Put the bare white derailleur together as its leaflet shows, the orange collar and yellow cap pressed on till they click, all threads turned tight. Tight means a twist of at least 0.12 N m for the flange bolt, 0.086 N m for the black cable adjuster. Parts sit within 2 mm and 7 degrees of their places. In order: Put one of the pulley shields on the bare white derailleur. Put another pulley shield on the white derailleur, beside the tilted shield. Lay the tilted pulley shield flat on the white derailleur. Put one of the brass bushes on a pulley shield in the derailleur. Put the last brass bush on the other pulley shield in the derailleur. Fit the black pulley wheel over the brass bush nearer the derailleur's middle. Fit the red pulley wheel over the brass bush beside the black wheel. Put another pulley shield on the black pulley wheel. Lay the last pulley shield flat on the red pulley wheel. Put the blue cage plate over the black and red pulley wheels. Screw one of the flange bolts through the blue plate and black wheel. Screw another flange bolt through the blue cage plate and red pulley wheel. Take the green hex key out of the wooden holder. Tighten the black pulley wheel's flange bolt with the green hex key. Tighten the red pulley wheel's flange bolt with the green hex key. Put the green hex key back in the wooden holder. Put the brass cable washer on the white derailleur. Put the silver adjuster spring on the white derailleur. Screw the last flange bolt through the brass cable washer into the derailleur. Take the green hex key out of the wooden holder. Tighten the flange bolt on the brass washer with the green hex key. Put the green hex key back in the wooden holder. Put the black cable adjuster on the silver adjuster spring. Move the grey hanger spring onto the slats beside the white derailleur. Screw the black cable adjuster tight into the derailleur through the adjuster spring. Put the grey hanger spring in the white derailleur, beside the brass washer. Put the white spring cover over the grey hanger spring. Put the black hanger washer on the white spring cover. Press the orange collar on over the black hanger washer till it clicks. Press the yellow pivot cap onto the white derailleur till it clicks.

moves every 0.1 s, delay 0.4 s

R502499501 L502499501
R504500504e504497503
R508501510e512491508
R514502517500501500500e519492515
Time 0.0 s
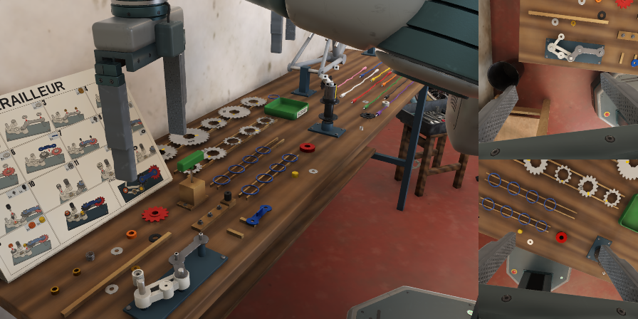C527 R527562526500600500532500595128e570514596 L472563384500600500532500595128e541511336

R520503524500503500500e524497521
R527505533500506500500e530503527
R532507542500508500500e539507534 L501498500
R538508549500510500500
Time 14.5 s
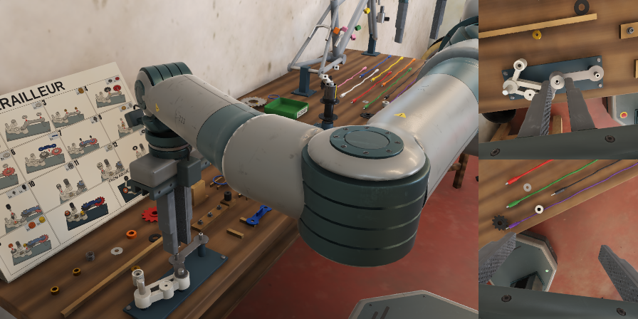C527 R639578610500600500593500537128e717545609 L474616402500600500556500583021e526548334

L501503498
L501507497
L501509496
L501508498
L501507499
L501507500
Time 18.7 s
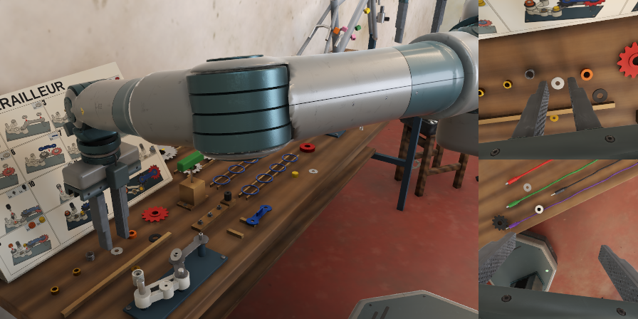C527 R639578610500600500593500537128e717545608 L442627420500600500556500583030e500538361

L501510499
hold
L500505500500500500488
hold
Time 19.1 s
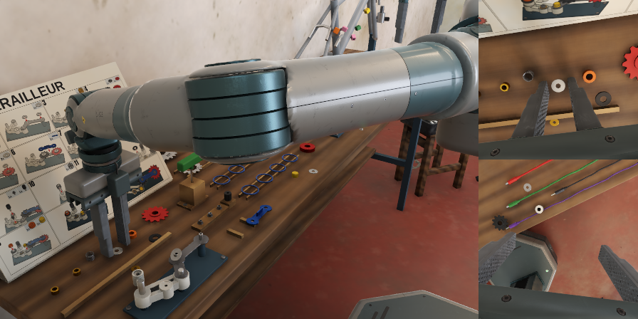C527 R639578610500600500593500537128e717545608 L442632420500600500556500583030e500540362

hold
hold
hold
hold
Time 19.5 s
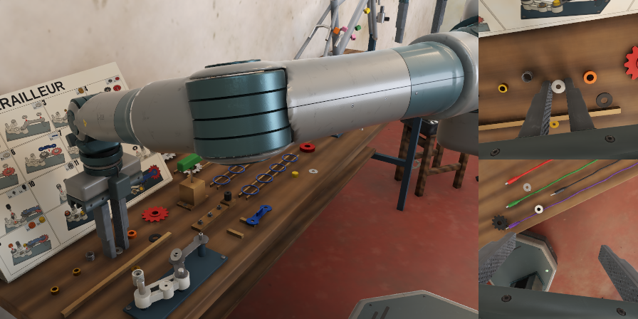C527 R639578610500600500593500537128e717545609 L442632420500600500556500583021e500540362

L501505499500500500503
hold
hold
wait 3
L501505500500500500495
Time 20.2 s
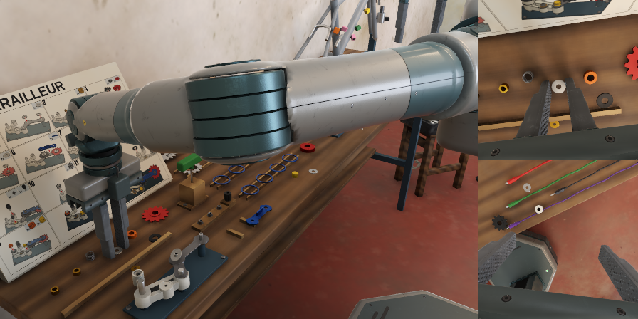C527 R639578610500600500593500537128e717545609 L442632420500600500556500583023e500540362

hold
hold
hold
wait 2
L501505498500500500503
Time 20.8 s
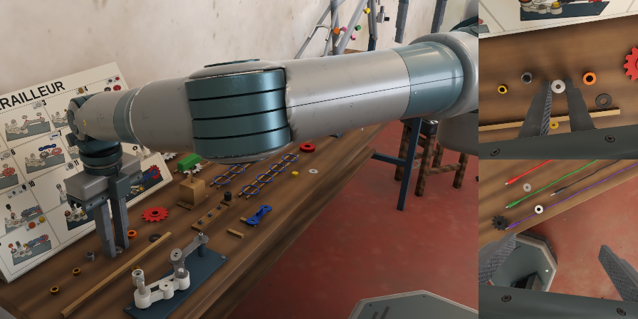C527 R639578610500600500593500537128e717545609 L442632420500600500556500583021e499540362

hold
hold
hold
hold
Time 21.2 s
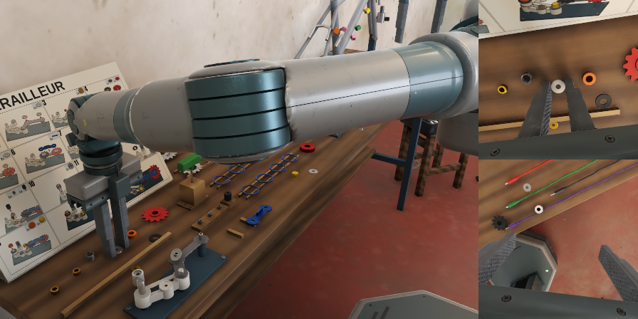C527 R639578610500600500593500537128e717545609 L442632420500600500556500583021e499540362

hold
L501505497500495500500
L501505497500490500495e499497502
Le499497502
L501505498500494500500
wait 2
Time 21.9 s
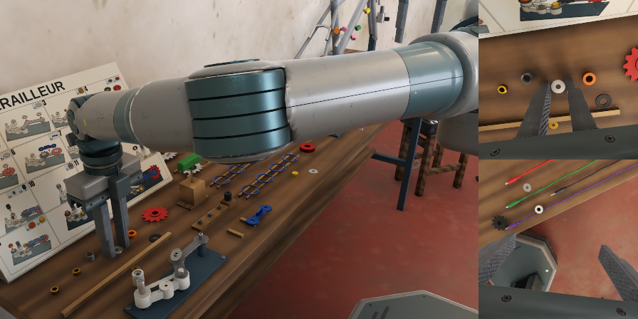C527 R639578610500600500593500537128e717545609 L442632420500600500555500584024e499540362

hold
L501505498500500500503
hold
hold
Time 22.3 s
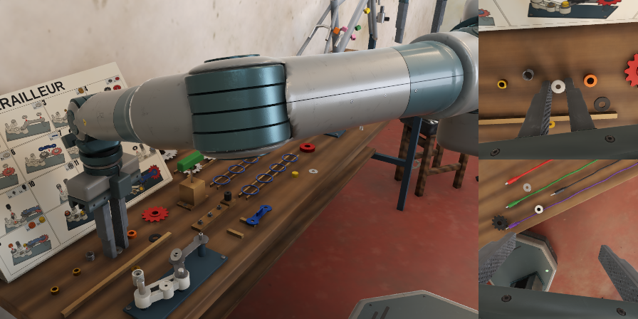C527 R639578610500600500593500537128e717545609 L442632420500600500548500588021e499539362

hold
hold
hold
L501505499500495500500
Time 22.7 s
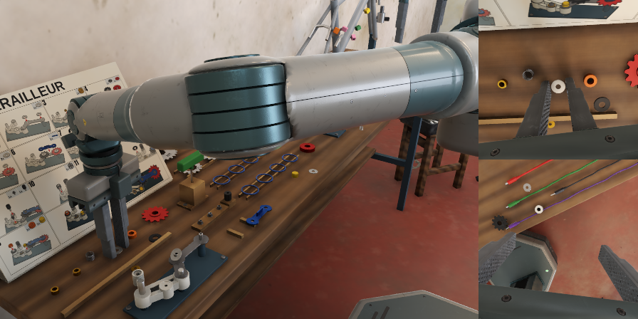C527 R639578610500600500593500537128e717545609 L442632420500600500548500588024e499539362

L501505499500491500495
L501505499500491500500
hold
L500505498500497500500
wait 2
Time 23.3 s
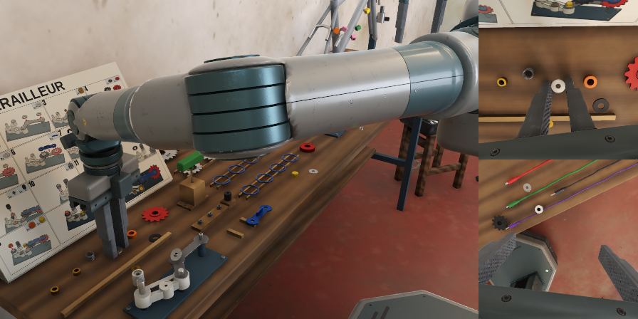C527 R639578610500600500593500537128e717545609 L442632420500600500542500591021e499539362

L501505498500500500503
hold
hold
hold
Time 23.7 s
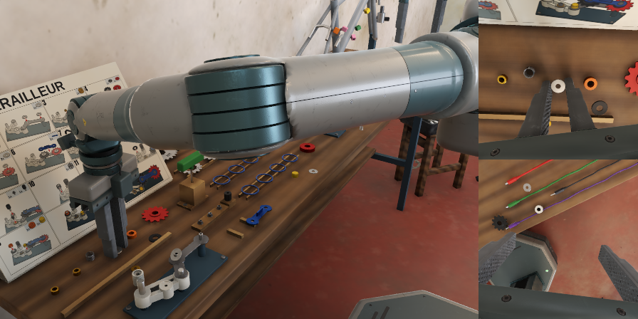C527 R639578610500600500593500537128e717545609 L442632420500600500539500592021e499539362

L501505498500500500497
hold
L501504498
L501503498
L501502498
L501500499
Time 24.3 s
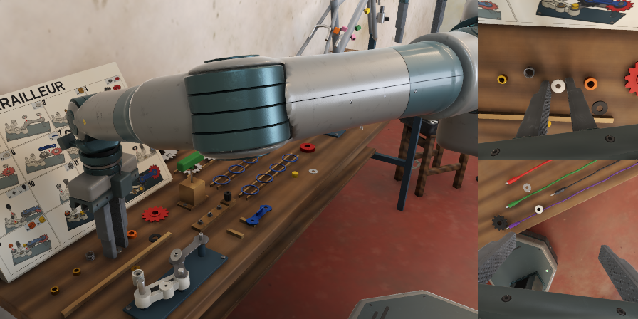C527 R639578610500600500593500537128e717545609 L442632420500600500539500592022e499539362

L501497499
L501493499
L500488499
L501484500
L501486500
L501491500
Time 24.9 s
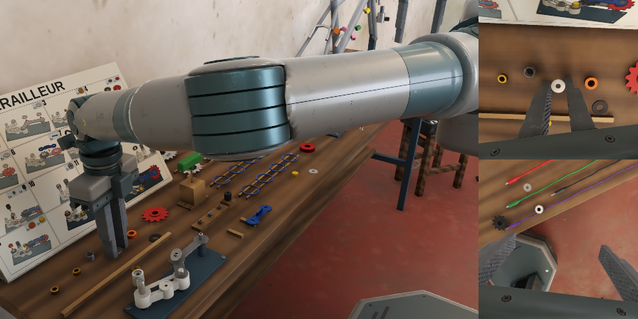C527 R639578610500600500593500537128e717545609 L442632420500600500539500592021e500539362

hold
hold
hold
L508492499500501500500
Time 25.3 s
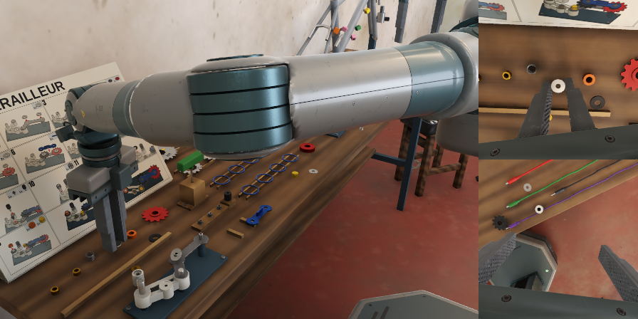C527 R639578610500600500593500537128e717545609 L442628420500600500539500592021e500538361

L517485498500503500500
L531478496500504500500
L543475494500506500500
L554473493500507500500
L561473492500508500500
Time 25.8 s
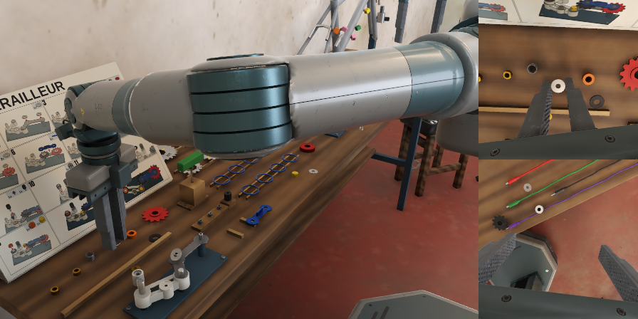C527 R639578610500600500593500537128e717545609 L443626420500600500540500592021e501538360

L564477492500508500500
L565484491500507499500
L558494492500507499500
L548503493500506499500
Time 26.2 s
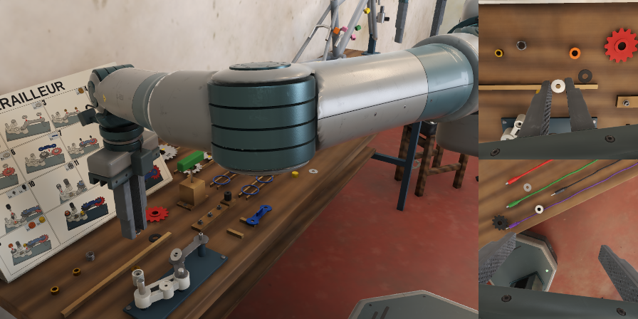C527 R639578610500600500593500537128e717545609 L457618418499600500546500589021e509539349

L531510496
L517513498
L506510499
L502506499
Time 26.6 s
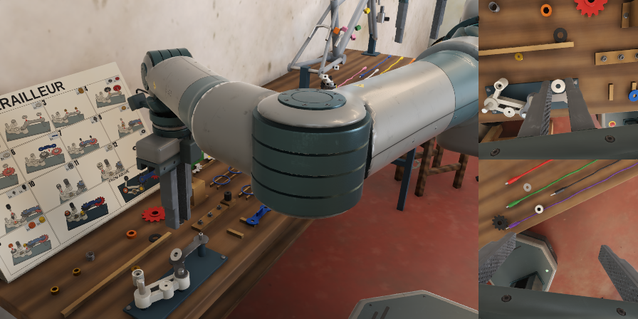C527 R639578610500600500593500537128e717545609 L477614416498600500553501585021e518544340

L501502499500500499500
hold
L501499500
hold
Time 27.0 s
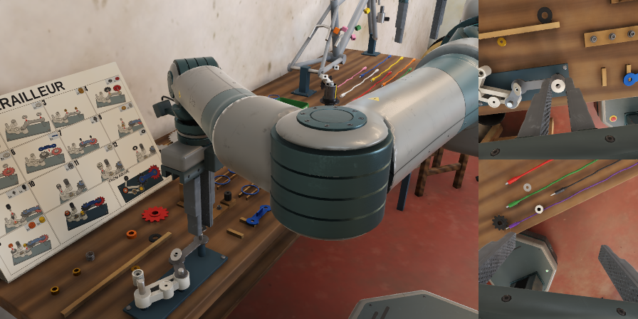C527 R639578610500600500593500537128e717545609 L483617416499600500555500583021e520545339

L500500500
L500501499
L500503498
L500504498
L501505499
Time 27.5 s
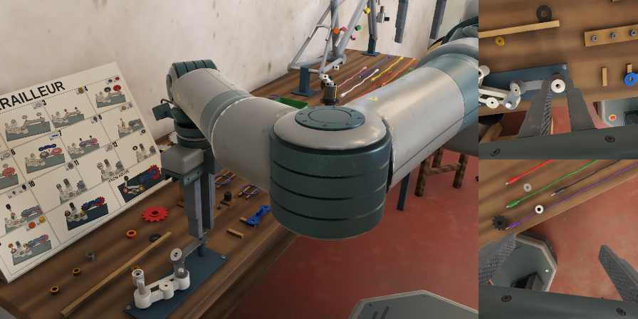C527 R639578610500600500593500537128e717545609 L483618416500600500555500583021e519545339

L501506499
L501507500
L501508499
L501506500
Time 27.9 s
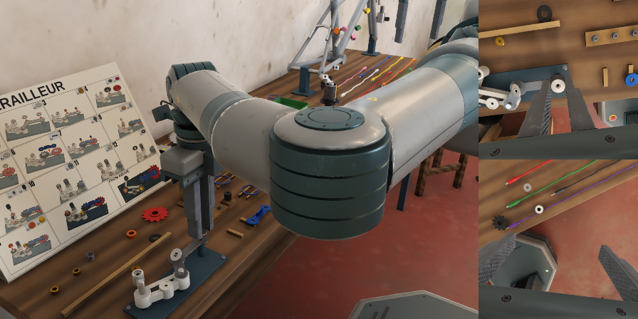C527 R639578610500600500593500537128e717545609 L482619415500600500555500583021e519545339

hold
L500501500
hold
hold
